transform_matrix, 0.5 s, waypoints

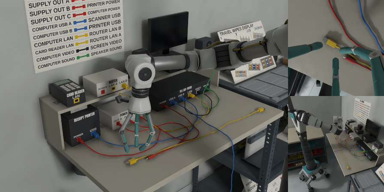R 542 -123 915, 4 8 -100, -53 -84 -9, 35, tips 0 -40 200, 13 8 200, -14 7 199. Base. Camera 107 860 1621, 35 -84 -42, -93 -38 -1
matrix: 0.846 -0.532 0.042 0.542 -0.534 -0.842 0.077 -0.123 -0.005 -0.087 -0.996 0.915; gripper: 0.035; thumb: 0.000 -0.040 0.200; index: 0.013 0.008 0.200; middle: -0.014 0.007 0.199
base: 0.000 0.000 0.000

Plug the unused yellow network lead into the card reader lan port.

matrix: 0.846 -0.531 0.047 0.545 -0.534 -0.842 0.077 -0.124 -0.002 -0.090 -0.996 0.863; gripper: 0.034
